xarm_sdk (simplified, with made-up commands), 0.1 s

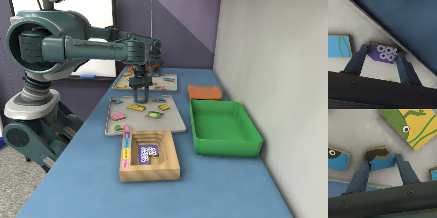R 377 128 21, 0 0 -100, -89 -46 0, 50. L 481 586 21, 0 -1 -100, 94 34 0, 54. Base. Camera 374 -1035 498, 10 90 -42, 100 -9 3
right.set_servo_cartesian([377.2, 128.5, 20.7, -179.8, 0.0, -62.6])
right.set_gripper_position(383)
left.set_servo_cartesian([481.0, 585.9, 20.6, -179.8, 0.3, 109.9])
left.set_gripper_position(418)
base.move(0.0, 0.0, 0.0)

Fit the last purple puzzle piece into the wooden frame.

right.set_servo_cartesian([377.7, 128.3, 22.3, -179.8, 0.0, -62.7])
right.set_gripper_position(317)
left.set_servo_cartesian([481.0, 585.9, 24.6, -179.8, 0.3, 109.6])
left.set_gripper_position(356)
base.move(-0.1, -0.2, 0.0)
